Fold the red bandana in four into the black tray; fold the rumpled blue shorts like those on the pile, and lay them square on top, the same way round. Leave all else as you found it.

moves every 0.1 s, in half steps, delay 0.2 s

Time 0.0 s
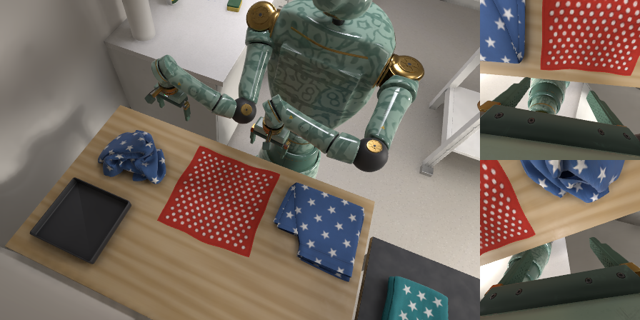C560 R448734433500600501414500551110e512706415 L535731392499600500414499551110e594670350

hold
B501498501
B505494503
R499500502 B509489506
B513484509
B518478512
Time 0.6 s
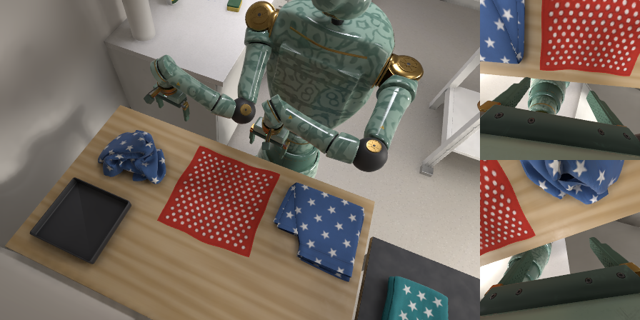C560 R444734431500600501413500550110e510706414 L532731390499600500413499550110e592670350

B521474514
B523472515
R500500500 B524470516
L502498501 B525469517
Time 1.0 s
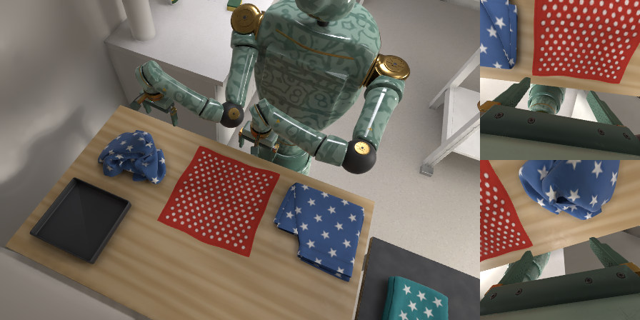C560 R433734424500600501411500546110e498706409 L522731386499600500411500546110e583670348

B525470517
B525471516
B522473514
B519477513
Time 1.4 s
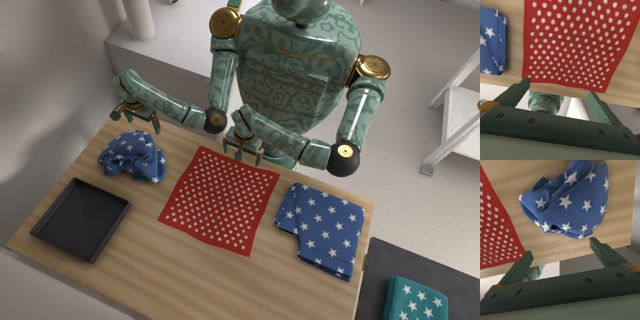C560 R418734413500600501409500542110e484706401 L509731380500600500409500542110e572670345

B515481510
B512486508
B507491505
hold
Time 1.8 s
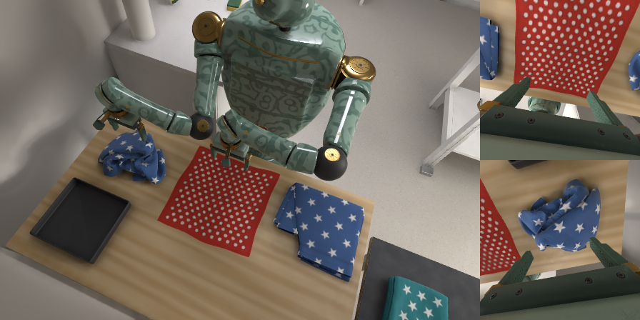C560 R408734405500600501408500539110e475706396 L500731376500600500408500539110e565670343

hold
hold
hold
hold
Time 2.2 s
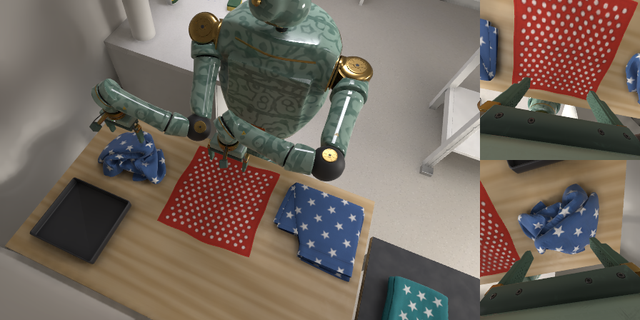C560 R408734405500600501408500538110e474706396 L500731376499600500408499539110e564670343

hold
hold
L518502504500508500495
L536508506500518500486
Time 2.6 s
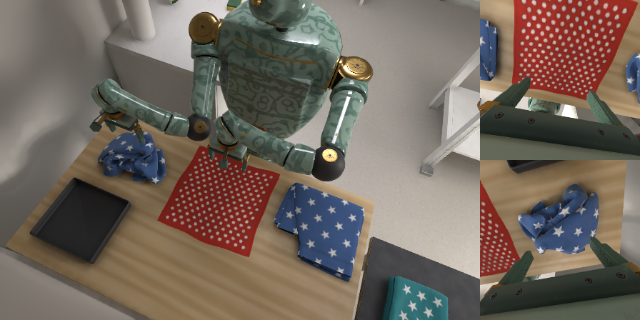C560 R408734405500600501408500538110e474706396 L500731376499600500408500539110e564670343

L552512508500526500500
L564514510500532500492
L565516511500536500500
L564516510500536500492
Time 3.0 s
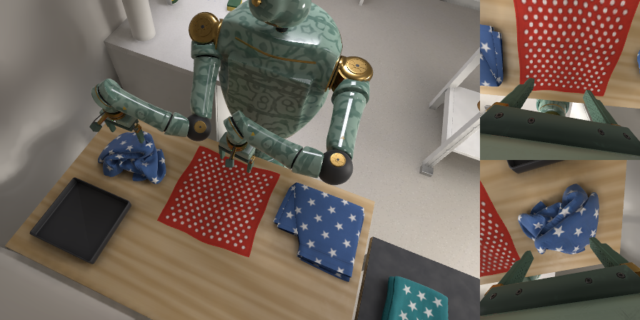C560 R408734405500600501408500538110e474706396 L510733377499600500416499555088e573672340

L563518511501534498500e551526494
L561518510500536497493e548528497
L555518511501536498500
L552518508500534500494
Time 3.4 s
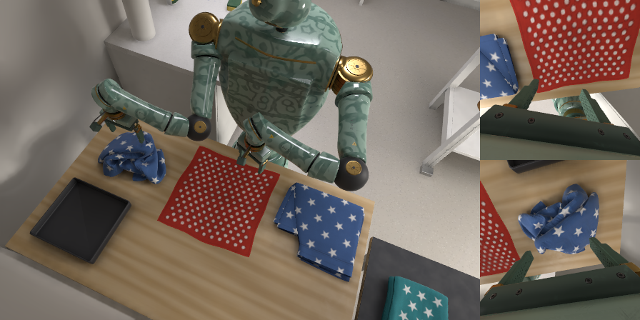C560 R408734405500600501408500538110e474706396 L524737379499600500434500575073e584678339

L549520508500534500500
L547522509498536499494
L542522508498536499500
L538522507501534498496
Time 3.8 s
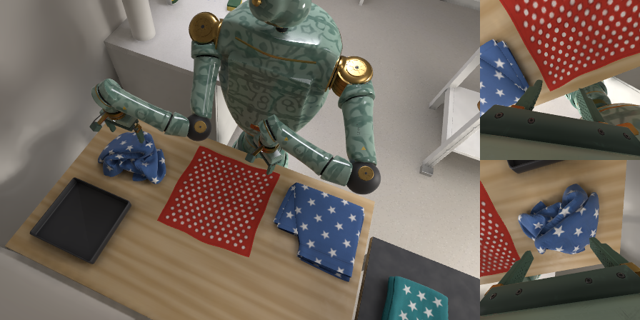C560 R408734405500600501408500538110e474706396 L536743381499600500460500592061e594683339

L535522507501534498500
L532522508500536500496e534528512
L526522505500536500500e531528512
L522522505500534500497e526524513
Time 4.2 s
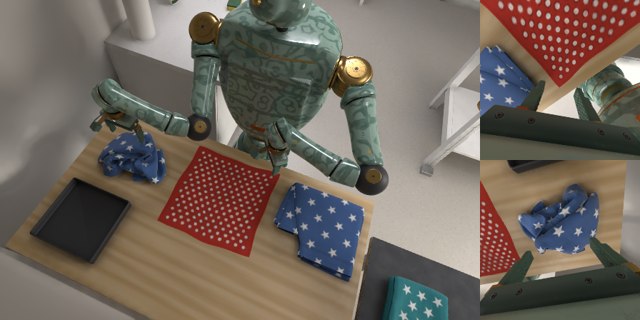C560 R408734405500600501408500538110e474706396 L543748383500600500486500599053e602688341

L518524506500534500500
L515526507500534500496
L512534507500536500500
L509546507500536500500
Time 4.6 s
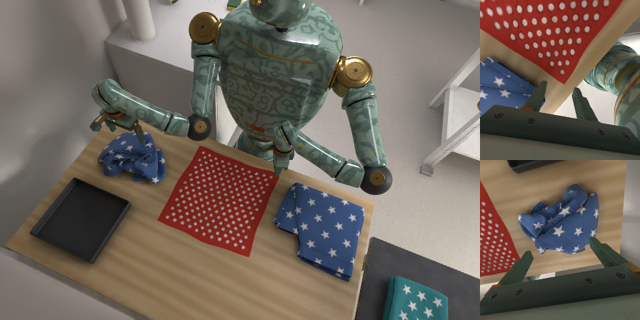C560 R408734405500600501408500538110e474706396 L546752383500600500509500600046e607693344

L508550506500530500500
L506546505500526500500
L505536504500520500500
L503526502500514500500
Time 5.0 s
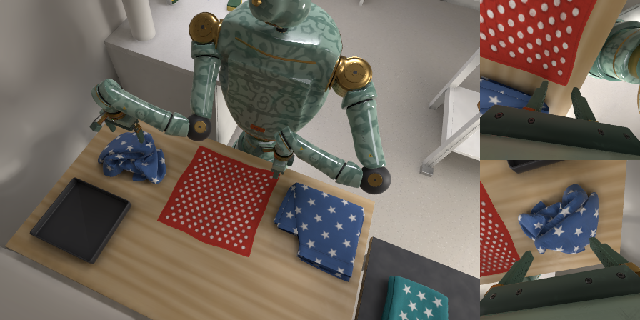C560 R408734405500600501408500538110e474706396 L548763385500600500532500595046e610700348

L500512500499508502500
hold
L500500503500500500500
hold
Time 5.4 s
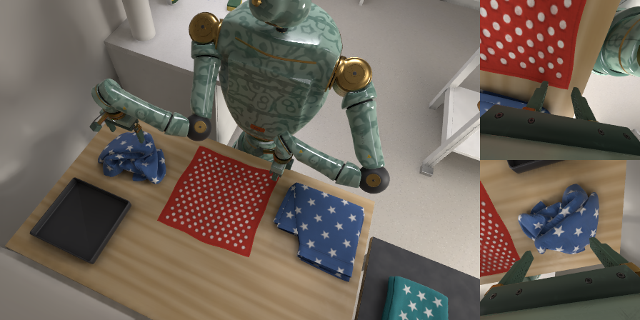C560 R408734405500600501408500538110e474706396 L548766385500600500539500592046e611702349

hold
L500498500
R500500503
R498500509504498501500
R491500521513494503500
R486498534522490505500
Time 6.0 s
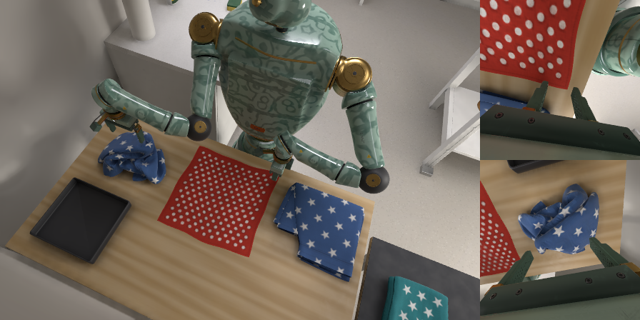C560 R408734405500600501408500538110e474707396 L548766385500600500539500592046e610702349

R479496549529486505500
R475492564539480505500e481530524
R469486578550476504500e477538533
R465474587560474504500e476540537
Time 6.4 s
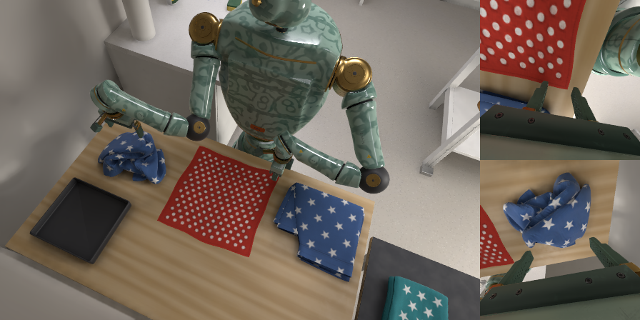C560 R404734414496598519405491529110e471711399 L548766385500600500539500592046e610702349

R461456591572472503500e474542543
R460438593581470500500e472546552
R459416587592470496500e469550562
R461394571606470492500e469550572
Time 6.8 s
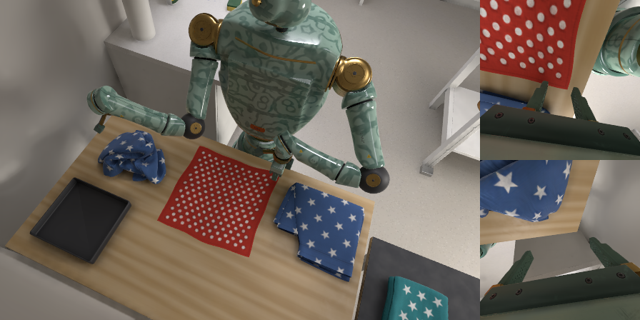C560 R396726433486578561402481502110e466720408 L548766385500600500539500592046e610702349

R467374545617474488500e468550582
R477362507628480486500e468548592
R491360460639488485500e469544600
R508374409649498485500e468538612
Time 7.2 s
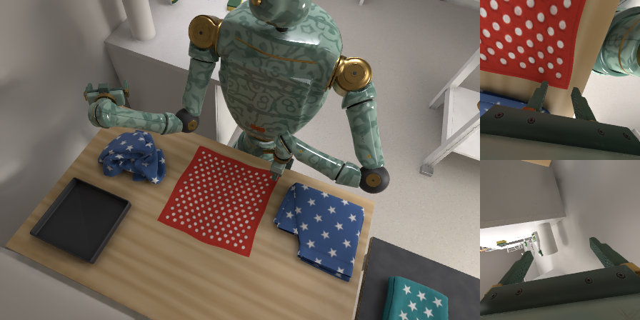C560 R389702445473513595404502473110e459730425 L548766385500600500539500592046e610702349

R524406373654510489500e462528625
R532442370643522493500e451512632
R526462396619534497500e440492628
R517466427596542502500e430472618
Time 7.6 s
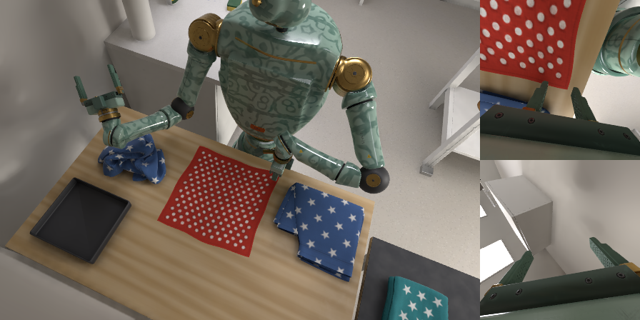C560 R391678424470423557406534497110e450736450 L548766385500600500539500592046e611702349

R522466431583546504500e427456608
R548476408579540504500e435452586
R588496379572524496500e456462552
R629514362566506488500e477480520
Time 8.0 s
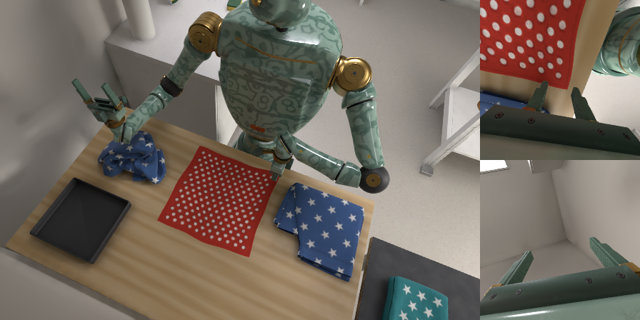C560 R398671403479402495415515550110e436728472 L548766385500600500539500592046e611702349

R660524372561490487500e490492500
R688532391562478496500e492494497
R716536413567468512500e487490494
R719532436563458537500e471478495
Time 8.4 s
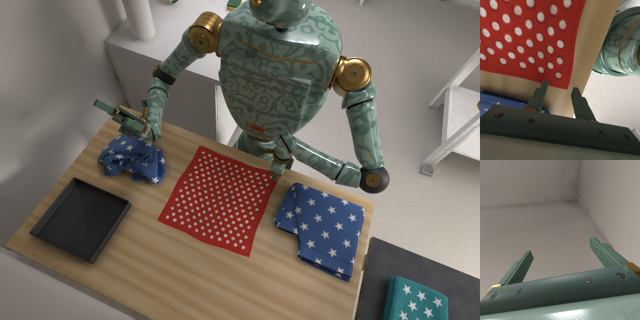C560 R426675378473414456415500553110e434726473 L548766385500600500539500592046e610702349

R686532455551454558500e453462491
R631542463541456568500e442448487
R593556464542458563500e441442481
R570564466547460550500e449444475
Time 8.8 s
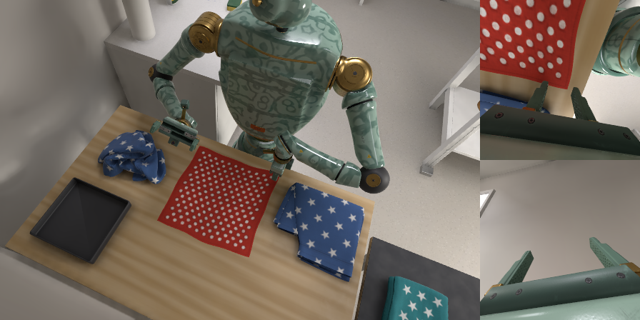C560 R467684365514439422412456519110e426720471 L548766385500600500539500592046e610702349

R567568474554460538500e456450465
R567570486560460524500
R564570500565462518500e468458454
R554570515566468516500e473460456
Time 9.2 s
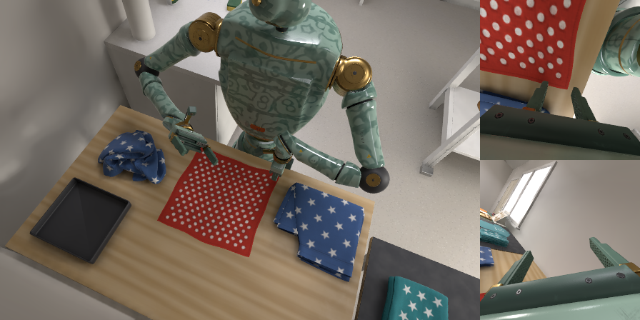C560 R485701358556485418435431468110e417710465 L548766385500600500539500592046e610702349

R542572528565474521500e474456459
R524570537564480525500e477456461
R507566546563486527500e479454465
R490562551559490529500e481454470
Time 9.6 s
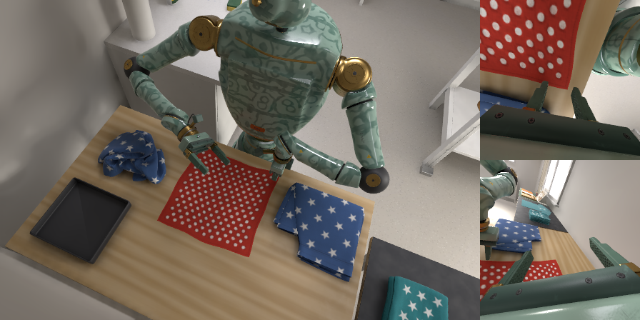C560 R494717363569531435454449427110e412702456 L548766385500600500539500592046e610702349

R478556554554494532500e483456474
R467548555550498534500e486458476
R458540553544500535500e488458480
R449532552541502535500e489460481
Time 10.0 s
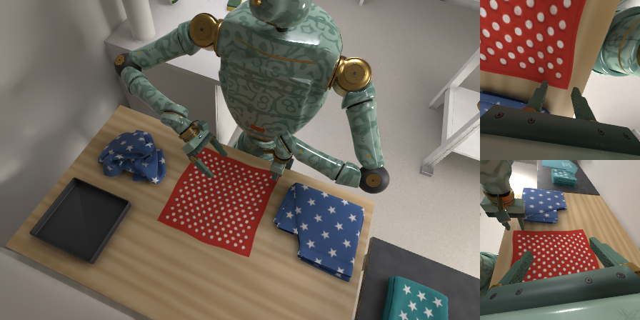C560 R489730375560569458467474409110e408693451 L548766385500600500539500592046e610702349

R444524548537504534500e490462484
R441516545532506533500e493464487
R442508541528506532500e493466489
R445502538524506531500
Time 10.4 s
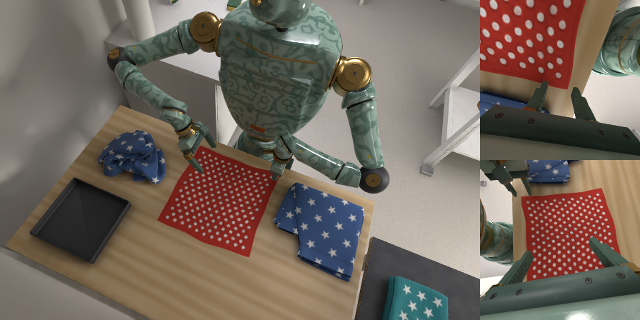C560 R479736384541588477468490406110e406684449 L548766385500600500539500592046e610702349

R447500532519506530500
R451496527517506526500
R456492524514506524500
R461492520511504521500
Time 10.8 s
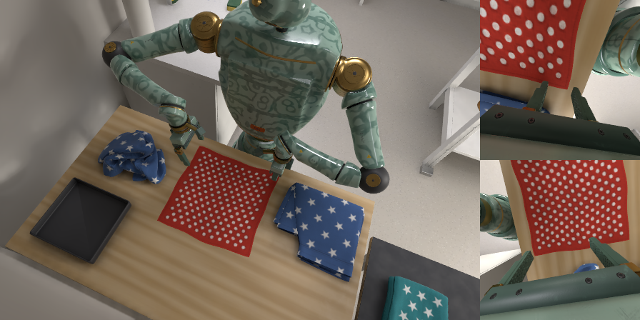C560 R467737392519598491465498406110e405679448 L548766385500600500539500592046e610702349

R469492516509504517500
R474492513507504513500
R480494509504502511500
R488496506502500507500
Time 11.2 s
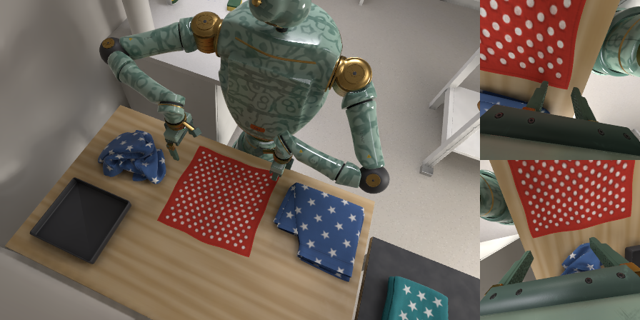C560 R458735397504600499462500408110e404676448 L548766385500600500539500592046e610702349

R495496503502500504500
hold
hold
R508516509500500500487
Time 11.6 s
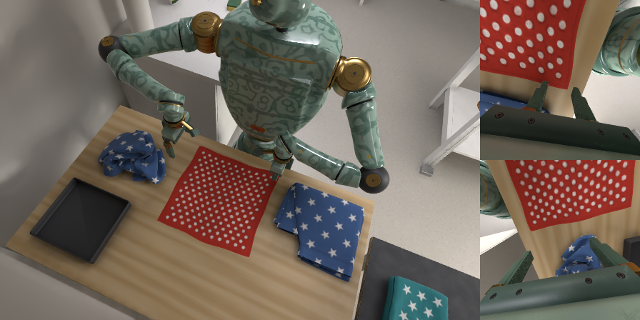C560 R456734397500600500461500408110e404675448 L548766385500600500539500592046e610702349

R516532518500500500464
R526550528
R532562533500500500478
R536566536
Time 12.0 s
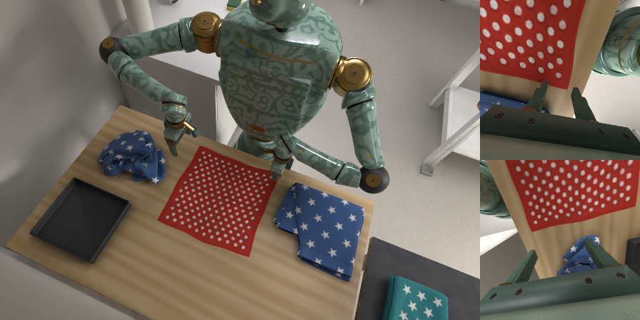C560 R458739400500600500461500408074e405678448 L548766385500600500539500592046e610702349

R533568536498500499491 L500500500
R531570535 L500502500
R530570534 L500506500
R525562530 L500510500
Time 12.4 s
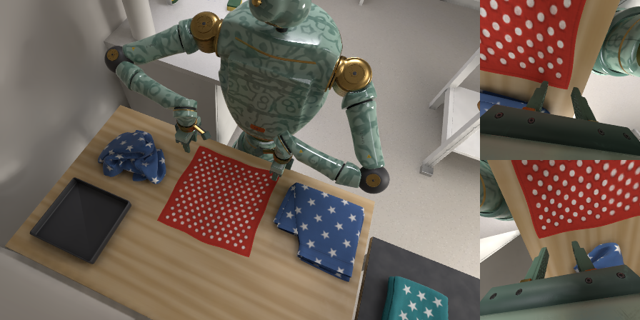C560 R466754408500600500461500408046e407688448 L548766385500600500539500592046e610702349

R521554525 L500514500
R515542517 L500514500
R509530512500500500497 L500512500
R505516507500500500497 L500508500
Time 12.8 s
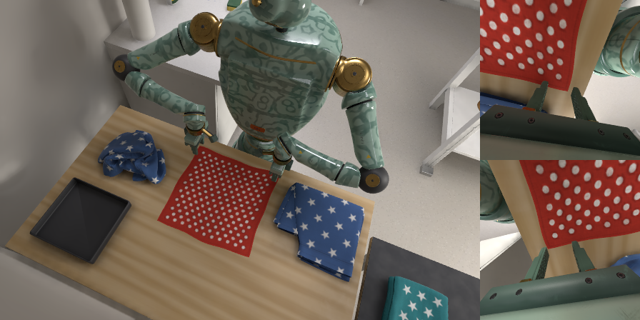C560 R471768413500600500461500408046e410696449 L548769385500600500539500592046e611703350

hold
hold
hold
hold
